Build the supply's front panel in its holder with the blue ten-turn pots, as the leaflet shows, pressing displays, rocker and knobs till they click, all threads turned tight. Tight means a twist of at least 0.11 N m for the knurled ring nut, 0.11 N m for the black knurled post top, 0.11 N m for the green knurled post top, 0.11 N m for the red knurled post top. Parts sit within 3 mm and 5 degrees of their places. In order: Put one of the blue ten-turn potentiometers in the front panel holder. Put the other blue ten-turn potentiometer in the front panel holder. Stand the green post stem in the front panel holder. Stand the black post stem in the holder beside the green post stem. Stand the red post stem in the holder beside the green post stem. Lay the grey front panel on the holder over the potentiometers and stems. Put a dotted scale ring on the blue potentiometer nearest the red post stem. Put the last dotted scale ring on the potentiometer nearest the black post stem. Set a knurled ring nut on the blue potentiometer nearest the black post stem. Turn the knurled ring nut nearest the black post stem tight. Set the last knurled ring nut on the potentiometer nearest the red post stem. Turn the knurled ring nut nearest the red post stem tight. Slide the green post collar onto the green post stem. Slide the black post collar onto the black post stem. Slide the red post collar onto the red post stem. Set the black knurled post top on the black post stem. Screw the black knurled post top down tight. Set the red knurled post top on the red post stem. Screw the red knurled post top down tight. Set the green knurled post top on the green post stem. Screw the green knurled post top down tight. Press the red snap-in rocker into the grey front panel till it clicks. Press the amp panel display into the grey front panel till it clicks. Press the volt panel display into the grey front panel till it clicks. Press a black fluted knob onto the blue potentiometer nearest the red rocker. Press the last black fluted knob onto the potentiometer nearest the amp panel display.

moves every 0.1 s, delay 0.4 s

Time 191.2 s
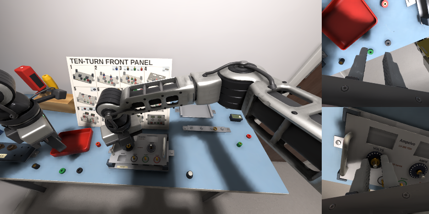C545 R470606304500600500569500572021e542539307 L423588295500600500576500435028e372529244 E500546

R500500500501487500500
hold
hold
R500500500500501500489
hold
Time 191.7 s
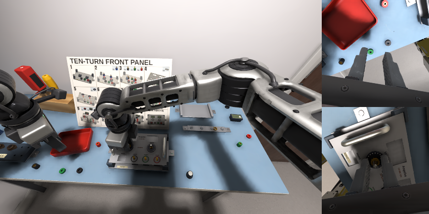C545 R470606304499600500511500599021e541537307 L423588295500600500576500435028e372529244 E500546

hold
hold
R500500500499504500500
R500500500499525500495
R500500500500547500500
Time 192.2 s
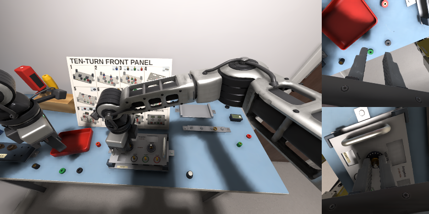C545 R470606304499600500512500599014e541537307 L423588295500600500576500435028e372529244 E500546

R500500500500557500500
R500500500500560500500
R500500500499560500500
R500500500499560500500
R500500500500560500500
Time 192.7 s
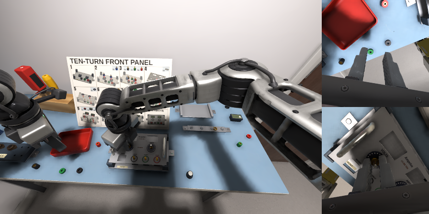C545 R470606304500600500564500577014e541538307 L423588295500600500576500435028e372529244 E500546

R500500500500560500500
R500500500500560500500
R500500500500560500500
R500500500500560500500e502508499
R500500500500560501500
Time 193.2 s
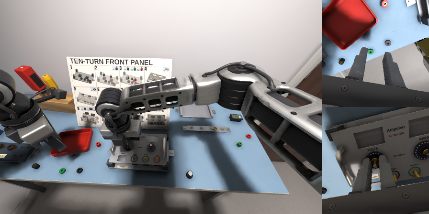C545 R470606304500600500593500464014e542540307 L423588295500600500576500435028e372529244 E500546

R500500500500560500500
R500500500500560500500
R500500500500560500500
R500500500500560500500
R500500500500560500500
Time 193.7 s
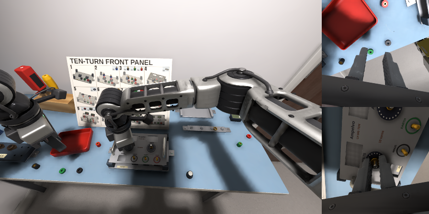C545 R470606304500600500519500402014e542543306 L423588295500600500576500435028e372529244 E500546

R500500500500560500500
R500500500500560500500
R500500500500560500500
R500500500500560500500
R500500500500560500500
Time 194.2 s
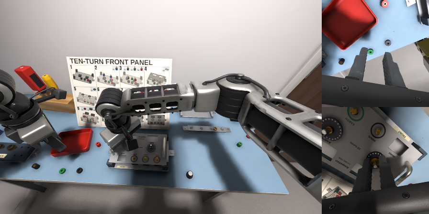C545 R470607304500600500414500449014e542547306 L423588295500600500576500435028e372529244 E500546

R500500500500560500500
R500500500500560500500e500514496
R500500500500560500500
R500500499500556500510
R501500499500535500506
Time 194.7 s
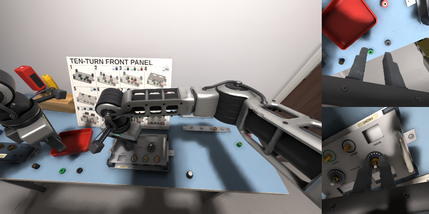C545 R470607304500600500411500546014e543551304 L423588295500600500576500435028e372529244 E500546

R501500500499508500500
R500501501499477500500
R500500500500453500500
R500500500500442500500
R500500500500440500500
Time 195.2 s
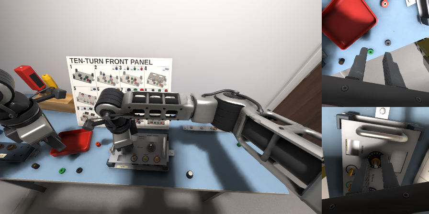C545 R470606304500600499461501592020e542556303 L423588295500600500576500435028e372529244 E500546

R500500500500440500500
R500500500500440500500
R500500499500440500500
R500500500500440500500
R500500500500440500500
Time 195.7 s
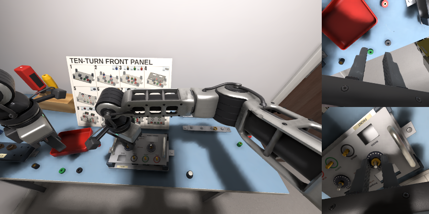C545 R470606304500600500400500510020e543550305 L423588295500600500576500435028e372529244 E500546

R500500500500440500500
R500500500499440500500
R500500500499440500500
R500500500500440500500
R500500500500440500500
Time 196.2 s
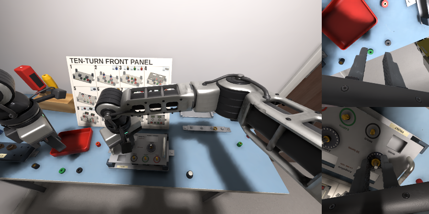C545 R470606304500600500448500414020e542545306 L423588295500600500576500435028e372529244 E500546

R500499500500440500500
R500499500500440500500
R500500500499440500500
R500500500499440500500
R500500500500440500500
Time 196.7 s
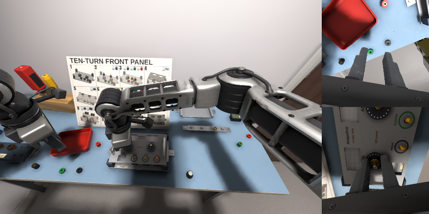C545 R471606304501600500555500416020e542542306 L423588295500600500576500435028e372529244 E500546

R500500500500440500500
R500500500500440500500
R500500500500440500500
R500500500499440500500
R499500500499440500500
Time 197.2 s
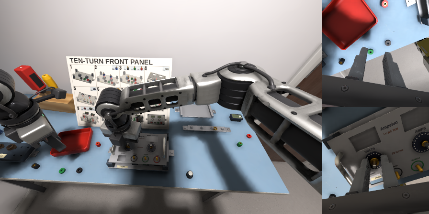C545 R471606304500600500599500513020e541539307 L423588295500600500576500435028e372529244 E500546

R500500500500440500500
R500500500500444500500
R500500500500465500500
hold
hold
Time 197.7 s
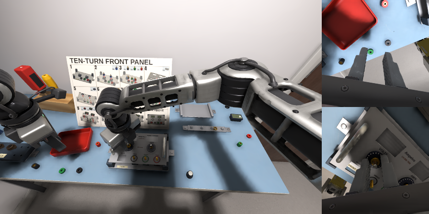C545 R470606304500600500531500595020e541537307 L423588295500600500576500435028e372529244 E500546

R500500500500500500500
hold
hold
R500500500500500500489
hold
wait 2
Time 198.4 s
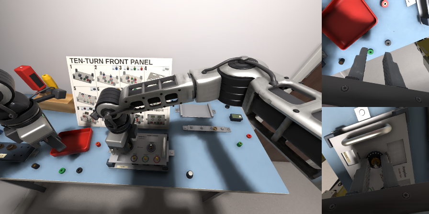C545 R470606304500600500511500599020e541537307 L423588295500600500576500435028e372529244 E500546

R500500500500505500500
R500500500500525500500
R500500500500547500500
R500500500500558500500
R500500500500560500500e501508499
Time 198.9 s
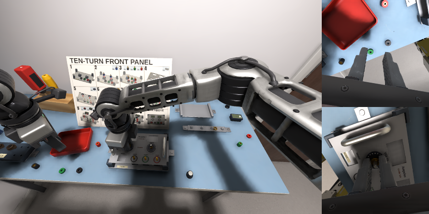C545 R470606304500600500519500598015e541537307 L423588295500600500576500435028e372529244 E500546

R500500500500560500500
R501500500500560500500
R501500500500560500500
R501500500500560500500
R501500500500560499500
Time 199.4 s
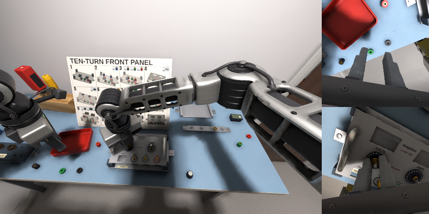C545 R470607304500600500595500530014e541540307 L423589295500600500576500435028e372529244 E500546

R501500500500560499500
R500500501500560500500
R500500500500560500500
R500500500500560500500
R501500500500560499500
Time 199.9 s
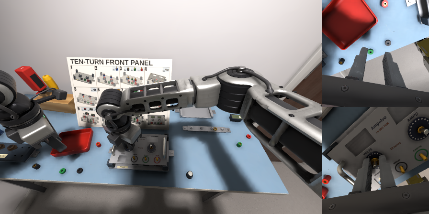C545 R470607304500600500569500427014e542542306 L423588295500600500576500435028e372529244 E500546

R501500500500560499500
R500501500500560500500
R500501500501560500500
R500500500500560500500
R500501500500560500500
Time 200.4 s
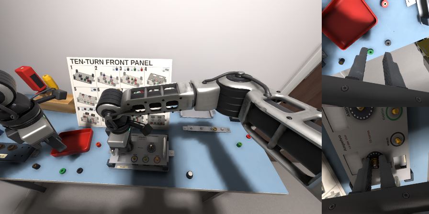C545 R470607304500600499464500407014e542545306 L423588295500600500576500435028e372529244 E500546

R500501500500560500500
R500501500500560499500
R500501500500560500500
R500501500500560500500
R500501500500560500500
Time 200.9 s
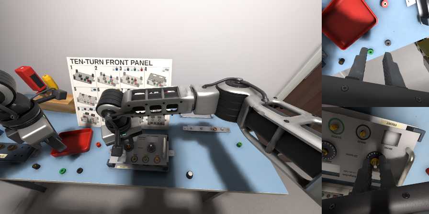C545 R470607304500600500400500492014e543549305 L423588295500600500576500435028e372529244 E500546

R500501500500560500500
R500501500500556500510
R501501500500535500506
R501501500500509500500
R500500500500477500500
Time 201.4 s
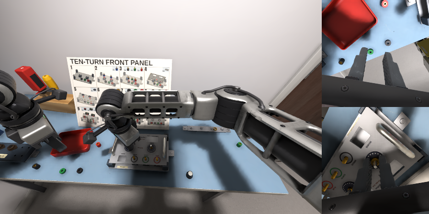C545 R470607304500600500449500586014e543554303 L423588295500600500576500435028e372529244 E500546

R500500500500452500500
R500499500500442500500
R500499500500440500500
R499500500500440500500
R500500500500440500500
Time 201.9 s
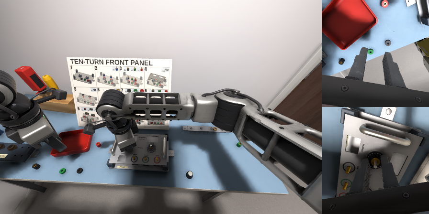C545 R471608304500600500436500577020e543554304 L423588295500600500576500435028e372529244 E500546

R500500500500440500500
R500500500500440500500
R500500500500440500500
R500500500500440500500
R500500500500440500500
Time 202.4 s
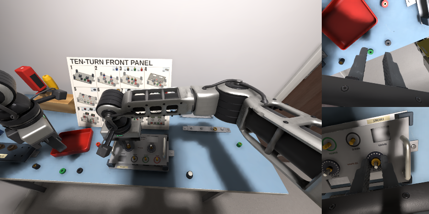C545 R470608304500600500406500465020e543548305 L423588295500600500576500435028e372529244 E500546

R500500500500440500500
R500500500500440500500
R500500500500440500500e499497501
R500500500500440500500
R500499500500440500500
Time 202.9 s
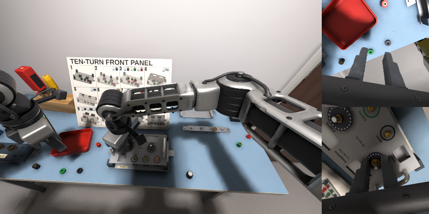C545 R471608304500600500491500400020e542544306 L423588295500600500576500435028e372529244 E500546

R500499500500440500500
R500500500500440500500
R500500500500440500500
R500500500500440499500
R500500500500440499500
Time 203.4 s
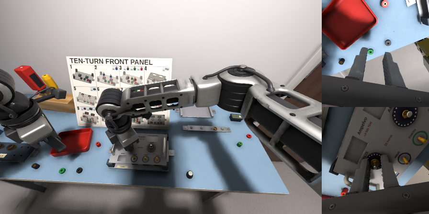C545 R471607304500600500579500439020e542541307 L423588295500600500576500435028e372529244 E500546

R499500500500441500500
R500500500500441500500
R500500500500440500500
R500500500500440500500
R500500500500444500500
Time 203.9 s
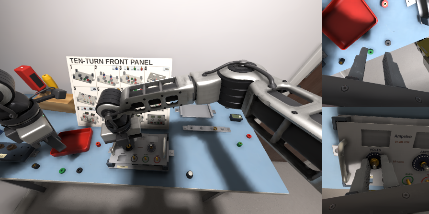C545 R470607304500600500584500554020e541538307 L423588295500600500576500435028e372529244 E500546

R500500500500465500500
R500500500500487500500
hold
hold
R500500500500500500486
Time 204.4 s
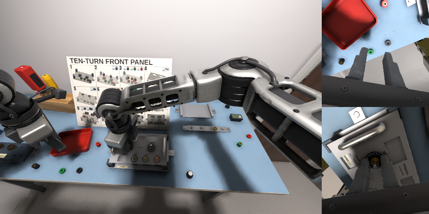C545 R470607304500600500514500599020e541537307 L423588295500600500576500435028e372529244 E500546

hold
hold
hold
R500500500500504500500
R500500500500524500500
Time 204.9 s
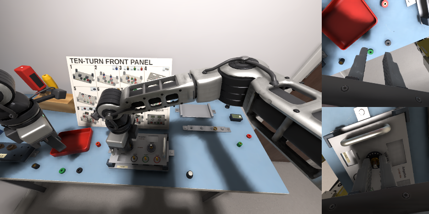C545 R471607304500600500511500599015e541537307 L423588295500600500576500435028e372529244 E500546

R500500500500544500500
R500500500500553500500
R500500500500553500500
R500500501500541500500
R500500501500527500500
R500500500500520500500
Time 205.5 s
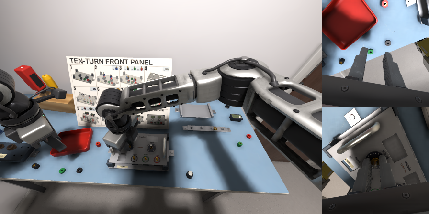C545 R470607304500600500552500585015e541537307 L423588295500600500576500435028e372529244 E500546

R500500500500518500500
R500500500500518500500
R500500500500518500500
R501500500500518500500
R501500500500518500500
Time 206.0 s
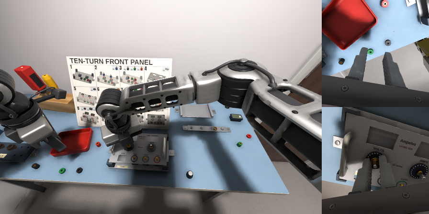C545 R470607304500600500592500539015e541538307 L423588295500600500576500435028e372529244 E500546

R501500500500518500500
R501500500500518500500
R501500500500518499500e499506499
R501500500500521499500
R501500500500534500500
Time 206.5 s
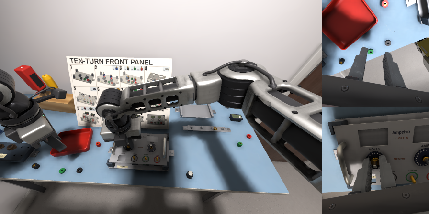C545 R470607304500600500600500502015e542539307 L423588295500600500576500435028e372529244 E500546

R501500500500545500500
R501500500500539500500
R501500500500526500500
R500500500500498500500
hold
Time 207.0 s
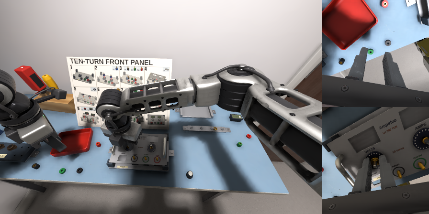C545 R470607304500600500586500449015e542541306 L423588295500600500576500435028e372529244 E500546

hold
hold
hold
R500500500500521500500
R500500500500542500500
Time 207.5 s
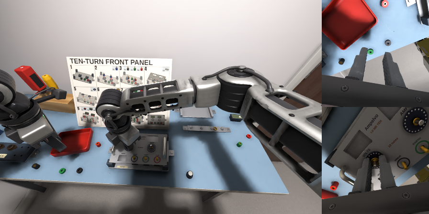C545 R470607304500600500580500440015e542542306 L423588295500600500576500435028e372529244 E500546

R500500500500550500500
R500500500500551500500
R501500500500551500500
R501500499500551500500
R500500499500551500500
R500500499500552500500
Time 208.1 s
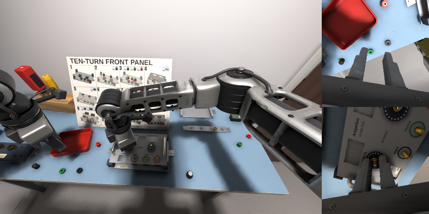C545 R470607304500600500523500403014e542543306 L423588295500600500576500435028e372529244 E500546

R500500499500552500500
R500500500500552501500
R500500500500552501500
R500500500499552500500
R500500500499552500500
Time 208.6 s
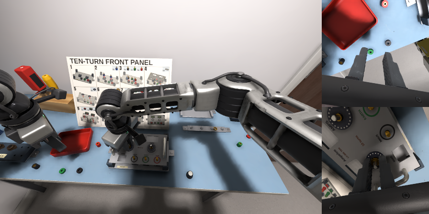C545 R470607304500600500442500419014e542546306 L423588295500600500576500435028e372529244 E500546

R500500500500551500500e500511497
R500500500500551500500
R500500500500549500500
R500500500500531500500
hold
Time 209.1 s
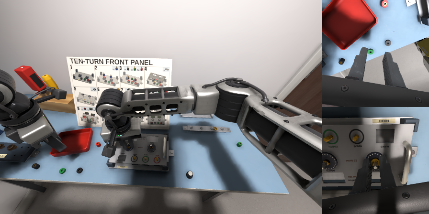C545 R470607304500600500400500501015e543550305 L423588295500600500576500435028e372529244 E500546

hold
R500500500500500500500
R500500500500500500510
R500500500500500500506
hold
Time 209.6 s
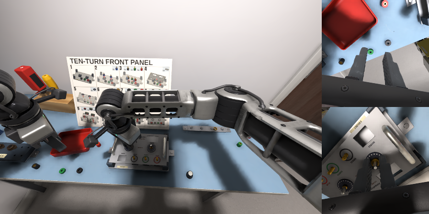C545 R470607304500600500416500554015e543553304 L423588295500600500576500435028e372529244 E500546

hold
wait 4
R500500500500500500486
hold
hold
hold
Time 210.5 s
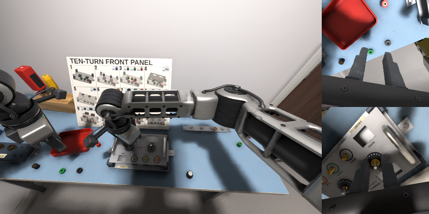C545 R470607304500600500416500554021e542553304 L423588295500600500576500435028e372529244 E500546

R500500500500505500500
R500500500500514500500
R500500500500521500500
R500500500500523500500
R500500500500522500500
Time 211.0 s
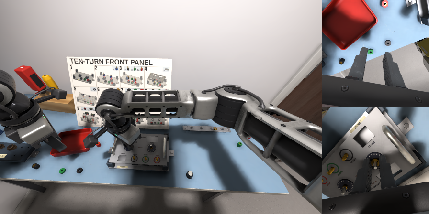C545 R470607304500600500419500558015e542553304 L423588295500600500576500435028e372529244 E500546

R500500500500500500500
hold
hold
hold
hold
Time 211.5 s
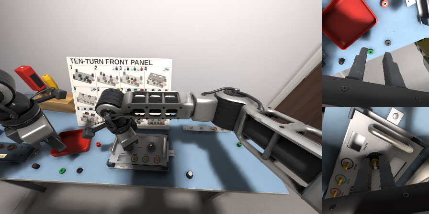C545 R470607304500600500436500576014e542554303 L423588295500600500576500435028e372529244 E500546

R500500500500500500510
R500500500500500500507
hold
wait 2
R502492501500495500500
R505479501500488500500
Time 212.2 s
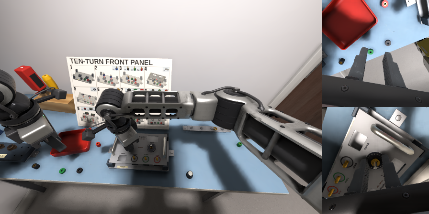C545 R470607304500600500433500574021e542554303 L423588295500600500576500435028e372529244 E500546

R519473505500478500500
R537476511500466500500
R552483515500460500500
R559491517500460500503
R562497517500461499500
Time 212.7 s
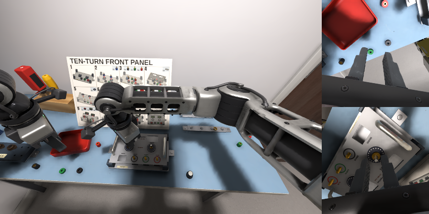C545 R474600305500600500420500561021e546550305 L423588295500600500576500435028e372529244 E500546

R562500517500462499500
R562500517499462500500
R562500518499462500500
R562500518500462499500
R562500518500462499504
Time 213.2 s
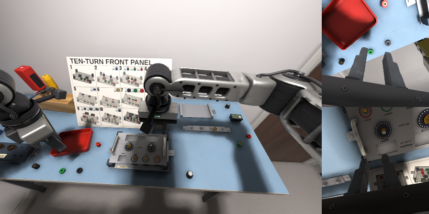C545 R505595314500600501400500492024e577544305 L423588295500600500576500435028e372529244 E500546

R562502517500461499500
R561505517500460500500
R556513516500459500500
R549522514500458500500
R535527510501463499500
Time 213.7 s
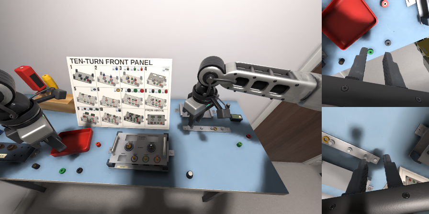C545 R542595325500600500436500423028e603540292 L423588295500600500576500435028e372529244 E500546

R518528506501472499500
R506521502500483500500
R501509500500493500500
hold
R500499500
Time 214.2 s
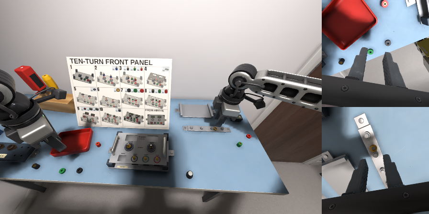C545 R561607331500600500491500400028e613542282 L423588295500600500576500435028e372529244 E500546

hold
hold
R500508500
R500516500
R500518500
R500514500
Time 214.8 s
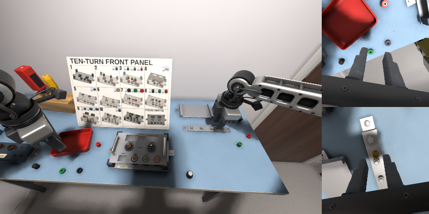C545 R561609331500600500497500400028e613543282 L423588295500600500576500435028e372529244 E500546

R499508500
R500502500500500500472
R500500500
hold
hold
